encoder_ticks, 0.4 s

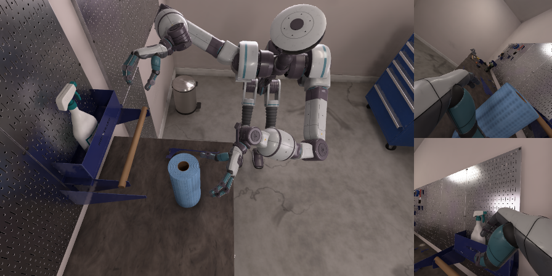R joints 80 118 -18 124 53 -70 102, 552 -641 448, 71 -23 -67, 24 -81 54, 44, tips 22 26 153, 30 91 154, 6 91 155. L joints 95 0 -58 97 9 -62 124, 784 -372 194, 28 -92 -27, -96 -29 -1, 119, tips 21 30 142, 30 -146 143, 6 -146 144. Torso joints 352. Camera 1223 -352 1033, -59 -3 -81, -6 100 1
2959,3391,1838,3456,2651,1248,3208,44,22,26,153,30,91,154,6,91,155,3123,2044,1390,3152,2146,1342,3454,119,21,30,142,30,-146,143,6,-146,144,352

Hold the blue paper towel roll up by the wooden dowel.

2752,3382,1982,3436,2644,1093,3240,45,22,26,153,30,91,154,6,91,154,3122,2045,1390,3153,2146,1342,3454,119,21,30,143,30,-146,143,6,-147,143,353
